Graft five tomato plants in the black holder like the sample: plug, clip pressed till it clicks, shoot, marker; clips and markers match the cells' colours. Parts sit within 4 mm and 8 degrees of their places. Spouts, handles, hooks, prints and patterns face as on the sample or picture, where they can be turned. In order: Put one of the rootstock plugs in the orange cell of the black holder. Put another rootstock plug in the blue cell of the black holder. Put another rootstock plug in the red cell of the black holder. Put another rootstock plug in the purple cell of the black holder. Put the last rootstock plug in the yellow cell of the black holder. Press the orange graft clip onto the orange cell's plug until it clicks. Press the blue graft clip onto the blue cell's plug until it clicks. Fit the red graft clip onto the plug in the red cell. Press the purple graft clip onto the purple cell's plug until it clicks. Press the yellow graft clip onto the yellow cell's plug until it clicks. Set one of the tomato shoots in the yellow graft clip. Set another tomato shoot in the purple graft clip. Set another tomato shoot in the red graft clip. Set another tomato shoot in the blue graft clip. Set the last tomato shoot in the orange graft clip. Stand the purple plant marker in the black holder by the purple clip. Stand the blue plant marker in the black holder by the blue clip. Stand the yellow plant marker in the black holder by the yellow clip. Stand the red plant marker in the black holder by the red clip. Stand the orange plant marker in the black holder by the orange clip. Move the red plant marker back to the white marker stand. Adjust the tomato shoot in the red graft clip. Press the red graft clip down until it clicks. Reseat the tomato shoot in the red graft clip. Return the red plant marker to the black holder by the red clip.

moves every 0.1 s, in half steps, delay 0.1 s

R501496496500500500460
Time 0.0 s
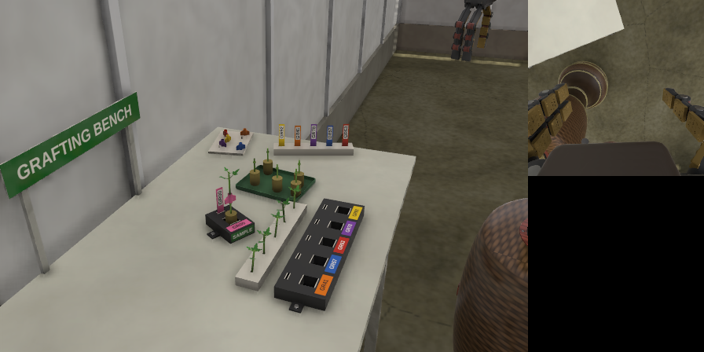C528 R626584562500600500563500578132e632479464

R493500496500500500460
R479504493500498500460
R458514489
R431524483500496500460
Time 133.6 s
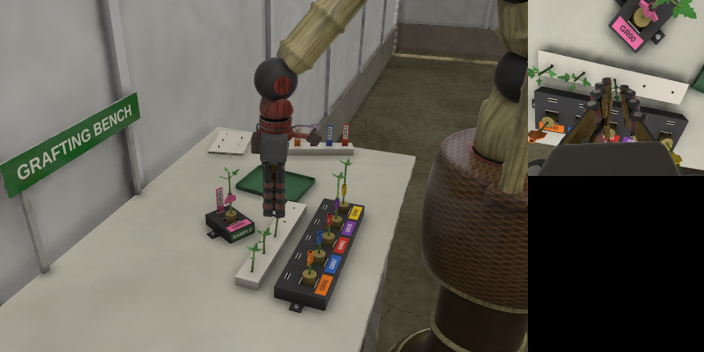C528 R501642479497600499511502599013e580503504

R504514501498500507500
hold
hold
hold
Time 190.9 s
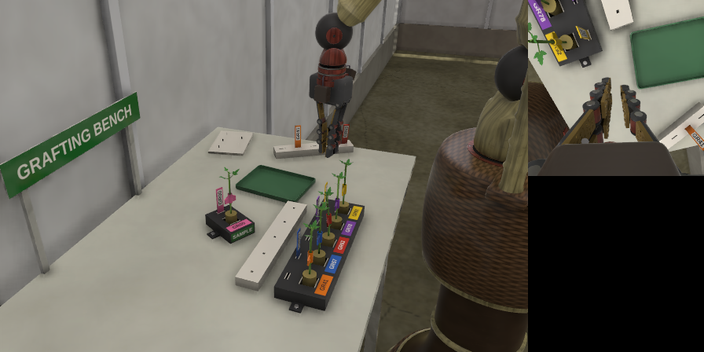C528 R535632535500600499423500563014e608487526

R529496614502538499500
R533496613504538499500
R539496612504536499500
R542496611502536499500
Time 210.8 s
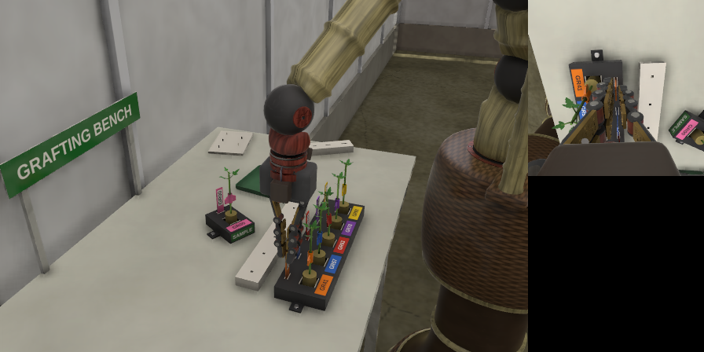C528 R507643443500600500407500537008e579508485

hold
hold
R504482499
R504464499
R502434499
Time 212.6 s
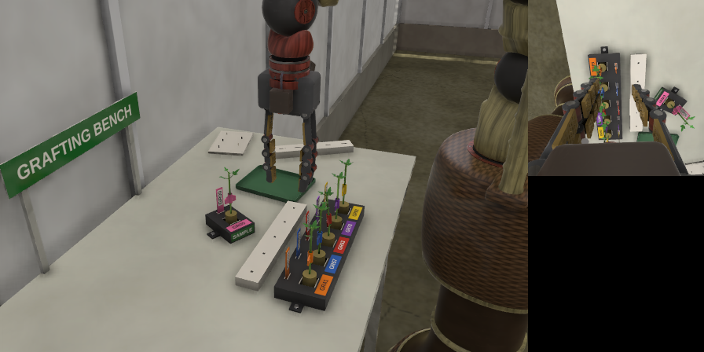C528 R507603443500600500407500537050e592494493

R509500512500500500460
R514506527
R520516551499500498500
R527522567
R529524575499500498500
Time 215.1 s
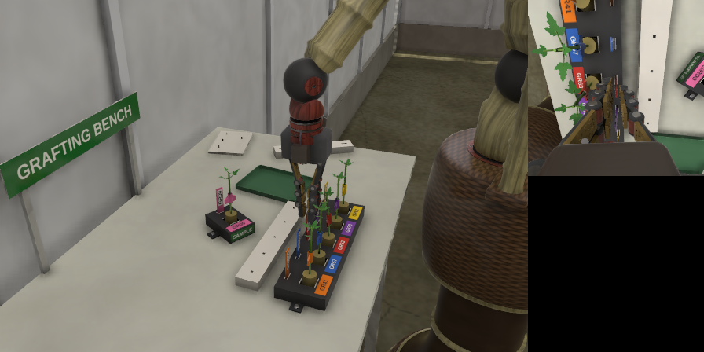C528 R519642475504600499407504537010e587498503

hold
hold
R504494501500500500490
hold
hold
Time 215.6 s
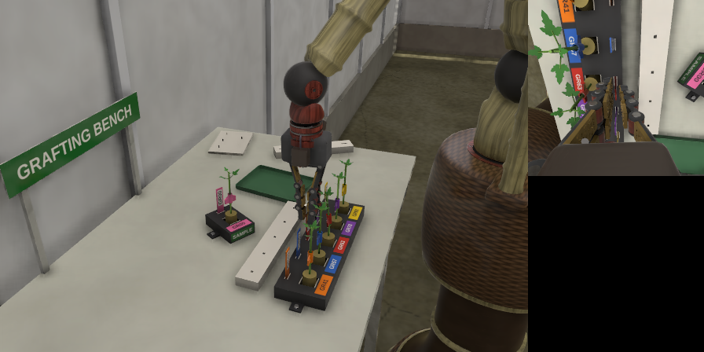C528 R519643475504600499407504537010e587499502

hold
hold
hold
hold
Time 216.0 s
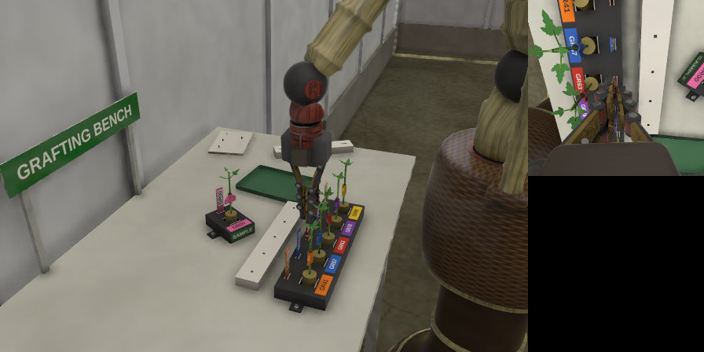C528 R519643475504600499407504537002e587499502

hold
R502484499
R501470502
R500452506
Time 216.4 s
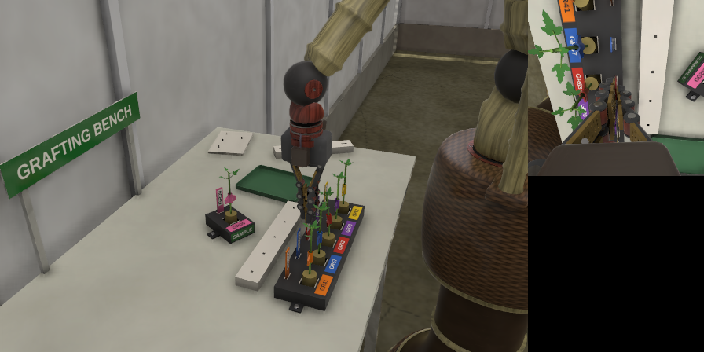C528 R519642475504600499407504537001e587499502

R500446516500504500500
R502450545501510502500
R501462574501518502500
R499478598500524500500
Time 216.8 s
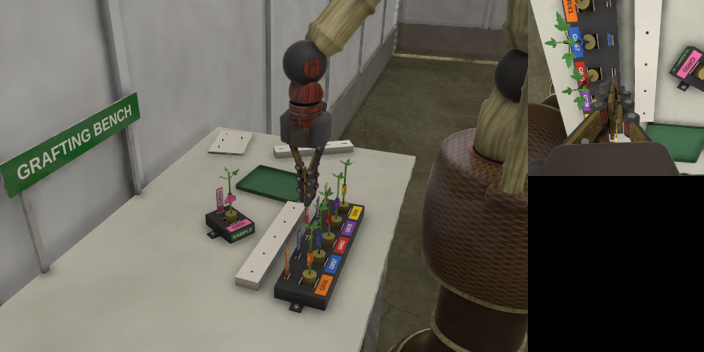C528 R518634478504600498408504538001e592494506

R500488606502528499500
R501494610502528501500
R501494610502528501500
R503496611502528501500
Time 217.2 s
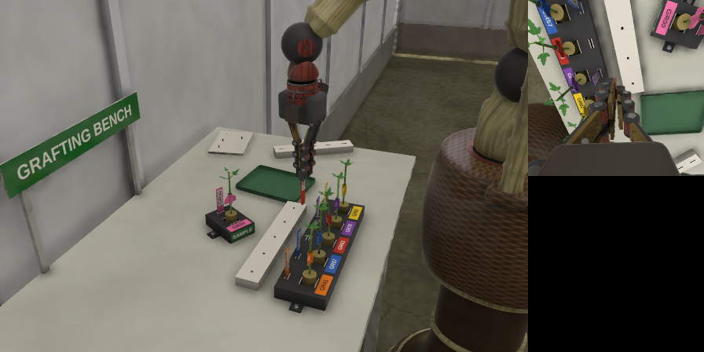C528 R517630500503600497417504556001e595491515

R501494610502528501500
R503494611504528501500
R505494611504528501500
R505494611502528501500
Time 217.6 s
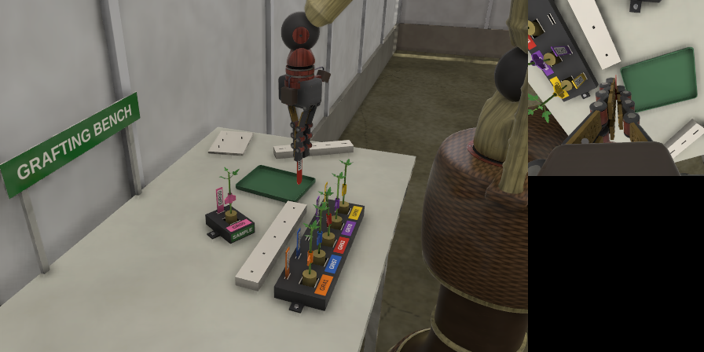C528 R517629520502600497428503569001e596491524

R507494610502528501500
R509494611504528499500
R509494611504528499500
R509494609502528501500
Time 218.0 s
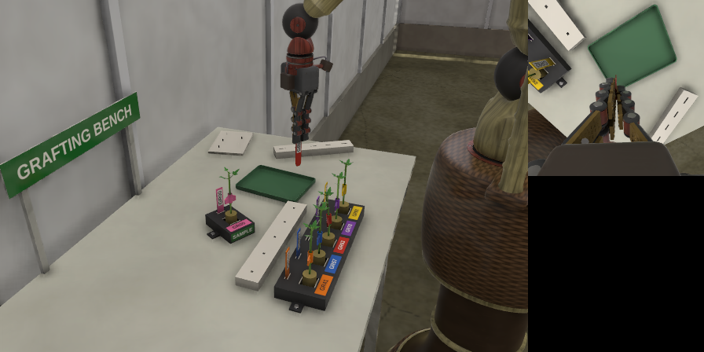C528 R518629543501600497443503582001e596491532

R511494609502528501500
R513494610504528501500
R513494610504526499500
R512496605502526499500
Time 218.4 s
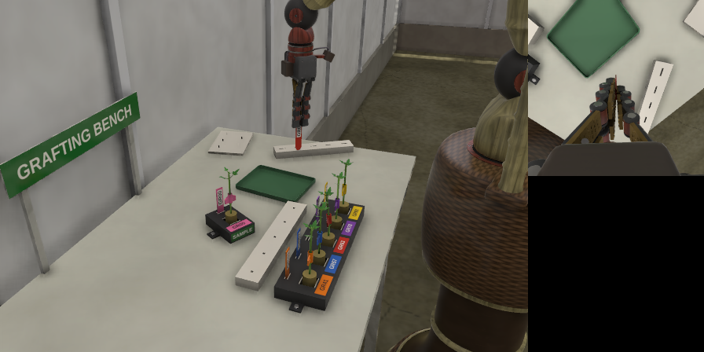C528 R520628569500600498463502593001e596492541

R510502597502524501500
R509516580504520501500
R508530560504516501500
R504534532
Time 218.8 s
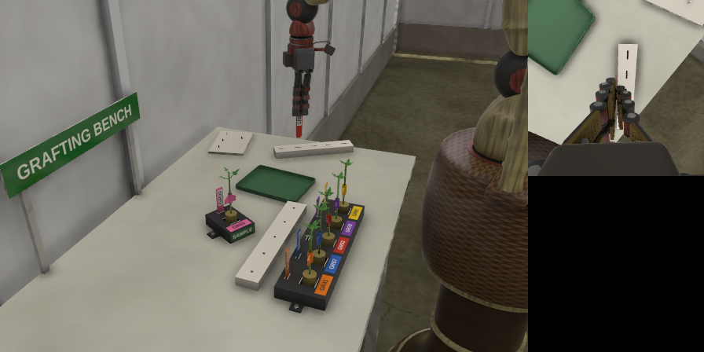C528 R521629589500600499479501598001e595494550

R503530512
R502516501500500500500
hold
hold
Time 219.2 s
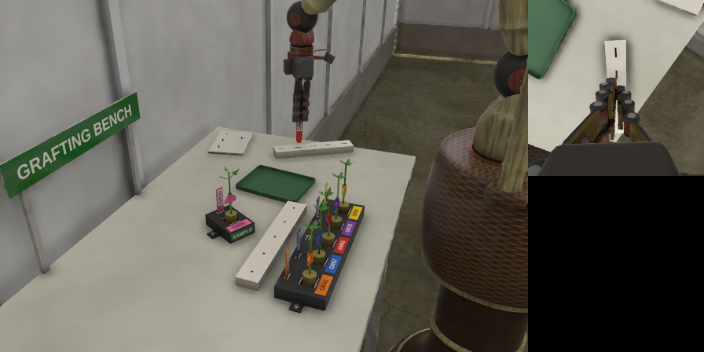C528 R522636593500600500483500599001e592498553

hold
R501504502
R501510502
R501512502
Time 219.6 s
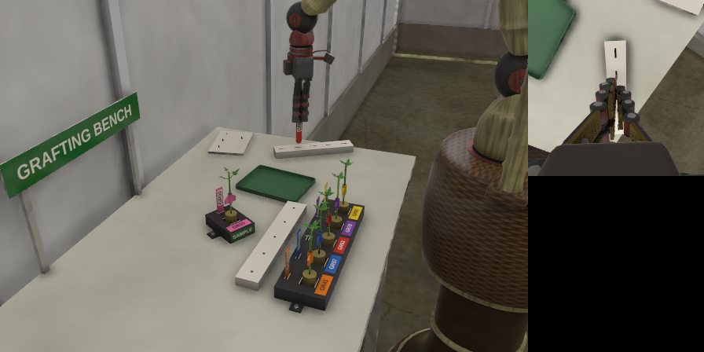C528 R522636594500600500483500599001e591498553

R502512501
R502514501
R504518499
R502518499
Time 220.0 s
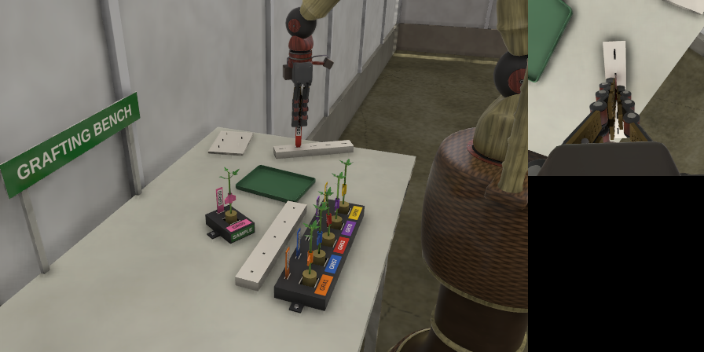C528 R521640594500600500483500599001e590500554

R502516499
R504508499
hold
hold
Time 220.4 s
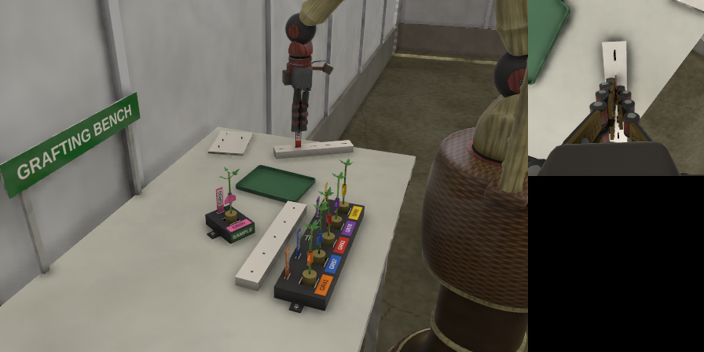C528 R521643594500600500483500599001e588501555

R502496501
R502498501500500500510
R502498501500500500507
hold
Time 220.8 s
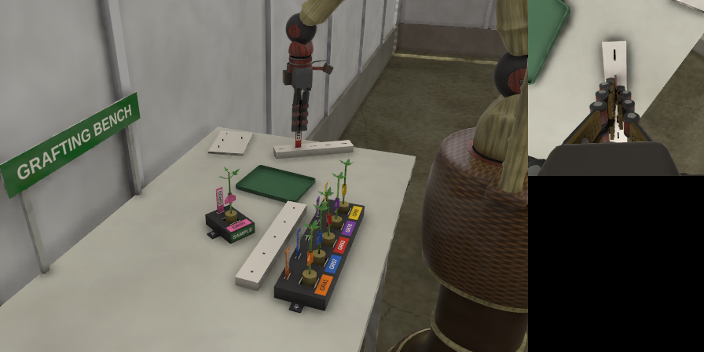C528 R521643594500600500483500599001e588501555

hold
hold
hold
hold
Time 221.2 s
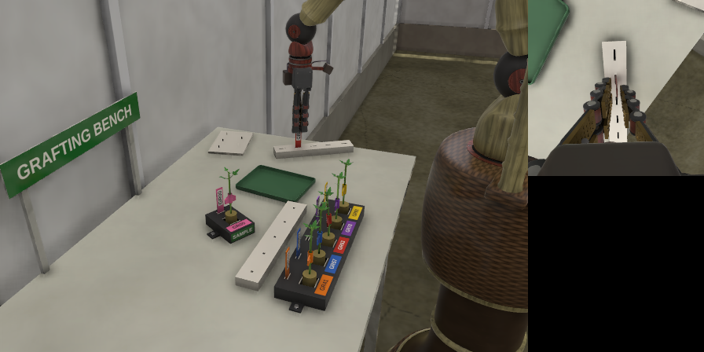C528 R521643594500600500483500599013e588501555

hold
R502484499
R503468497
R504448484500502500500
R505440464500506500500
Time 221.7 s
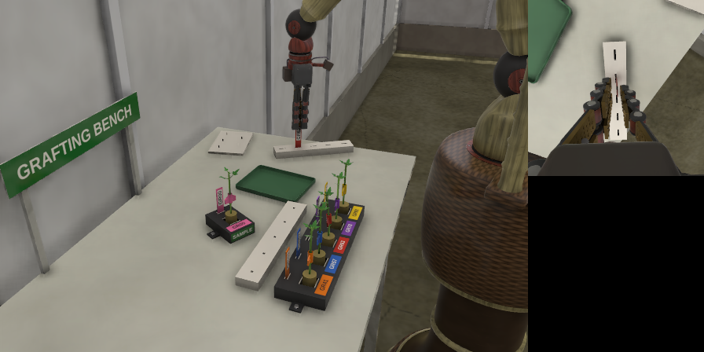C528 R521639593500600500483500599013e589500554

R503444435502510499500
R504460408501512498500
R507472395499512496500
R506478393499514496500
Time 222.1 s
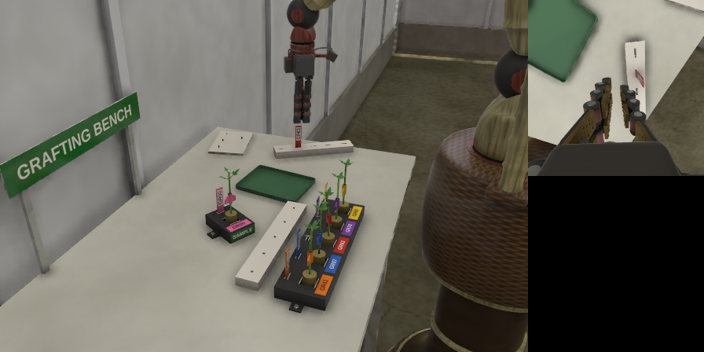C528 R522630578501600501490499600013e595494546

R506480393497514497500
R506480393497514497500
R506480393497514497500
R504478393498514499500
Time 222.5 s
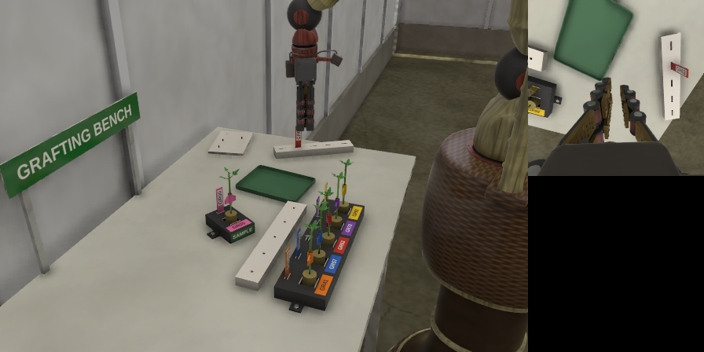C528 R523626556503600501500499600013e599490536

R506478391498514499500
R506478393497514497500
R506480393497514497500
R506480393497514497500
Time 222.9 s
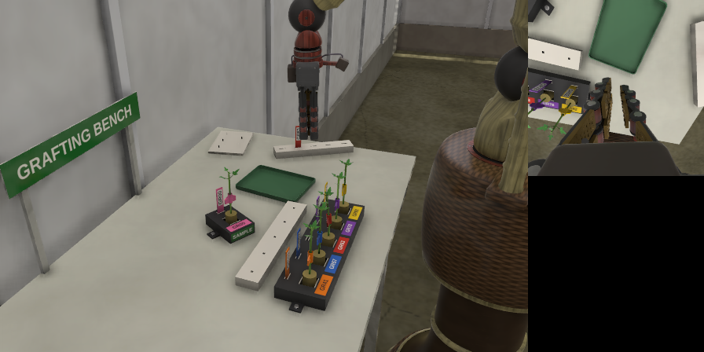C528 R524622534505600500510499599013e602487527

R506480391497514497500
R506480391497514497500
R506480391497514497500
R506480391497514497500
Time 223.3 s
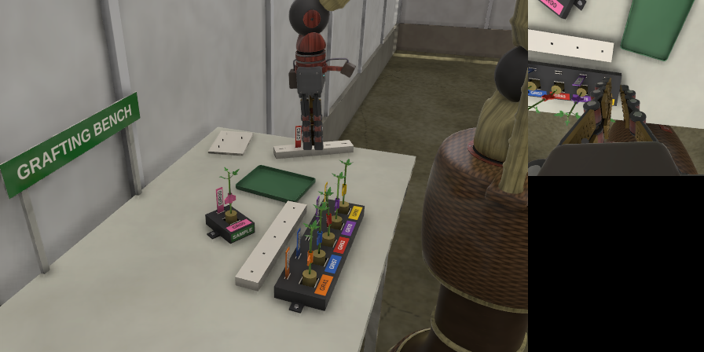C528 R525619511507600500520499598013e604486520

R506478391498514499500
R504478393496514499500
R505482395495514497500
R505488403497512497500
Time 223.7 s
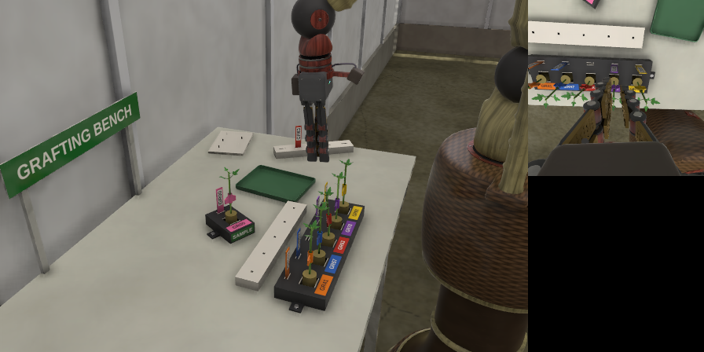C528 R525615492508600499528499596013e604486513

R503506418497510497500
R504520437498508499500
R503530466
R501526489498502501500
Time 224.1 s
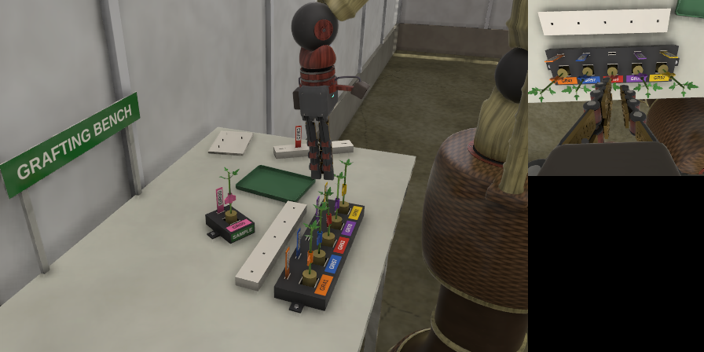C528 R526616474510599497535499594013e601488507

R502516501
hold
hold
hold
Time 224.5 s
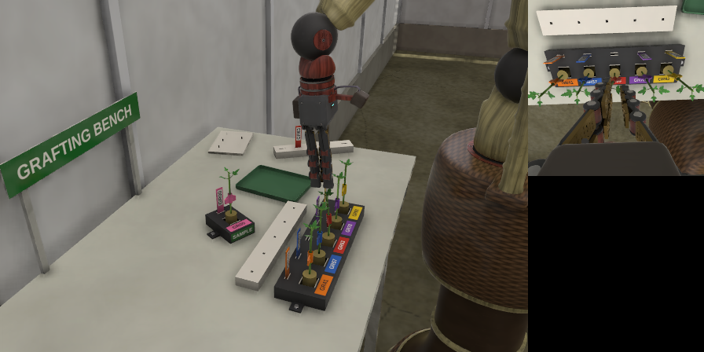C528 R526620473510599497536500593013e599489506

hold
hold
R500502492508500498500
R500506485515502494500
R499514480518500491500
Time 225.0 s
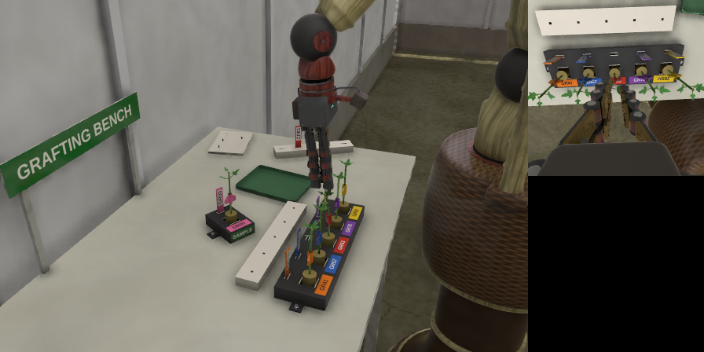C528 R526621472511599500536496593013e598490505

R497516482516500491500
R502518491511500495500
R506514500
R507506504
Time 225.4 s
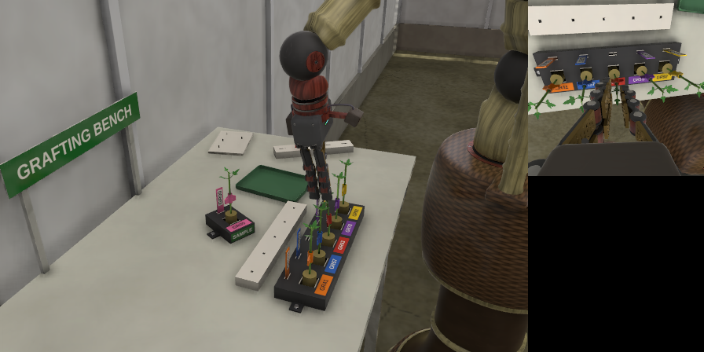C528 R525625469516598510536485592013e592494499

hold
hold
R501498498501500502487
hold
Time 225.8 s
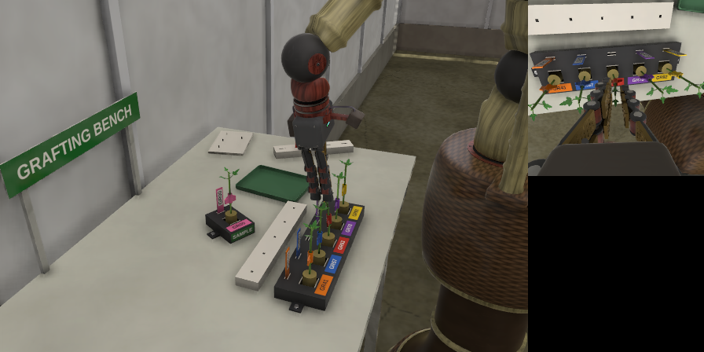C528 R525626469516598510536485592013e591495499

R504496501500500500500
hold
hold
hold
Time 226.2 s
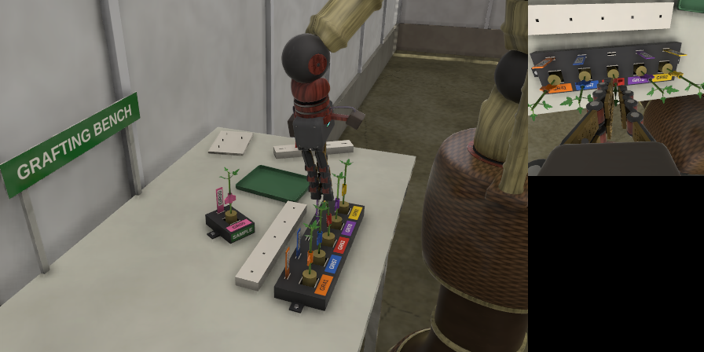C528 R526626469516598510536485592007e592494499

R502498499
hold
hold
hold
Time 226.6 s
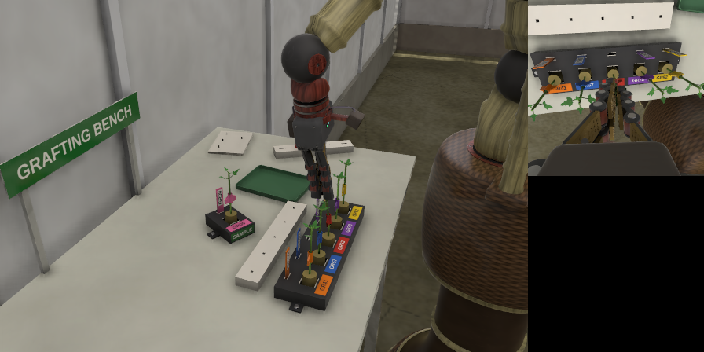C528 R525626469516598510536485592001e591495499

hold
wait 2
R507496502496500507500
R512496505493498512500
R515494508492498515500
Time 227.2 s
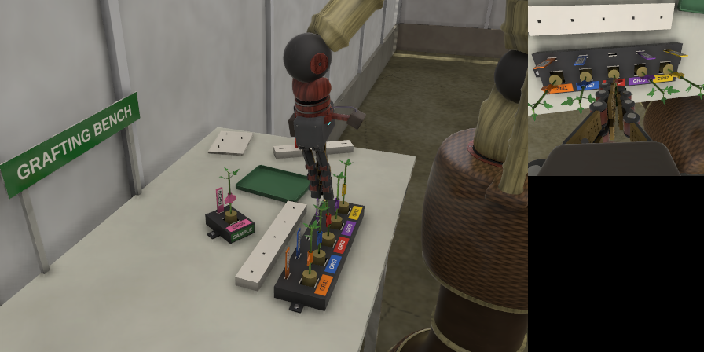C528 R526626469513599508537488592001e592494499

R515494508490500515500
R512494507490500515500
R512494507492500515500
hold
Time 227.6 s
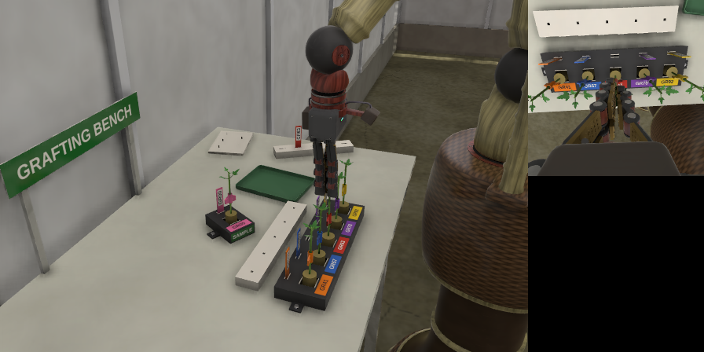C528 R528625471503600501537498593001e600490504

hold
hold
hold
hold
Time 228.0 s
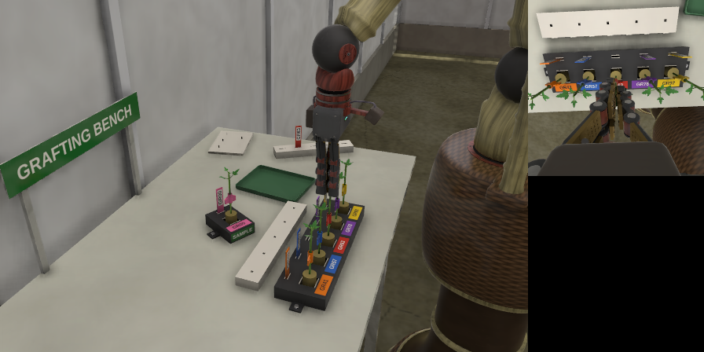C528 R528625471500600500537500593001e603489505

hold
hold
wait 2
R504498499
R504500501500498500510
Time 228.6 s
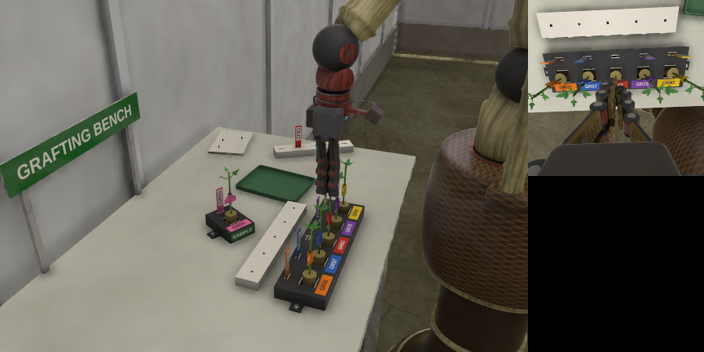C528 R528625471500600500537500593001e603489505

R504500501500498500507
hold
hold
hold
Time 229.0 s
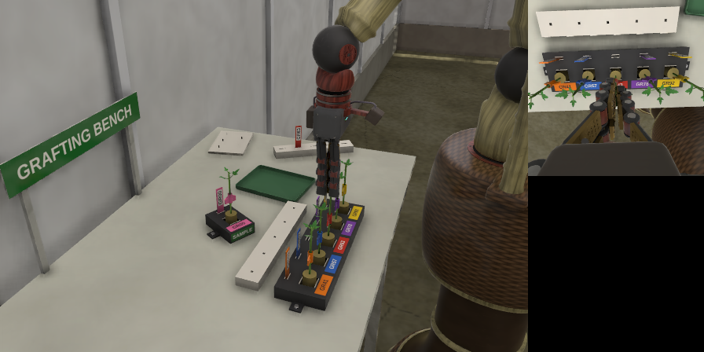C528 R529626471500600500536500593001e603489505

hold
hold
hold
hold
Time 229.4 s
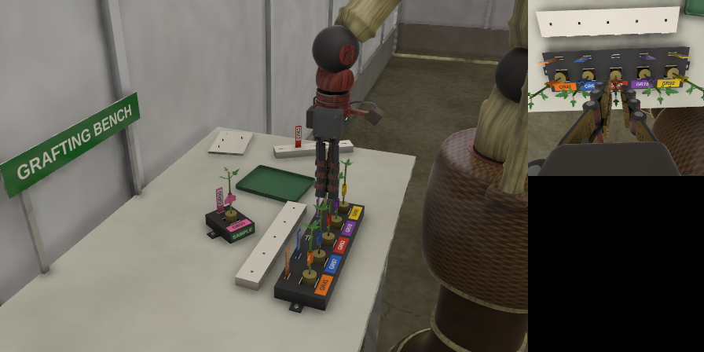C528 R529626471500600500536500593013e603489505

R502486499
R502476499
R502464501
R499464504497500497509
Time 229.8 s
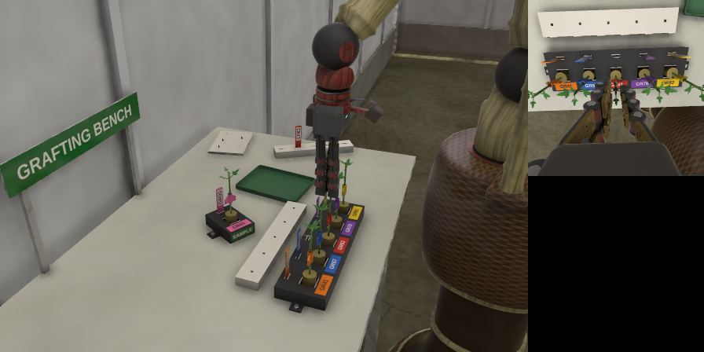C528 R528624471500600500536500593013e604488505

R484476509494502485500
R468492513491500473500
R459502515487500466500
R459504515484500465500
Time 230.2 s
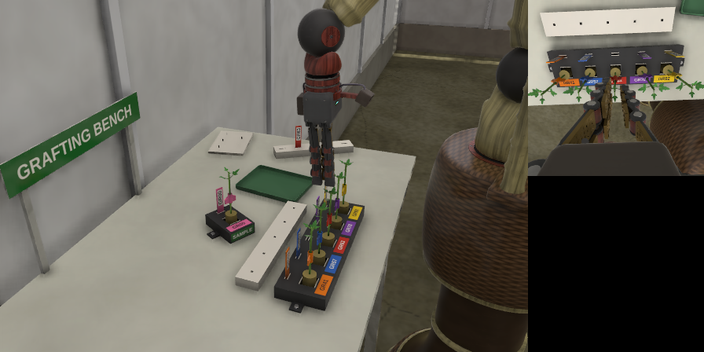C528 R525619473510599496536500593013e599489506

R465504516485500467500
R473508516487500466500
R480514512487500466500
R489522505487500466500
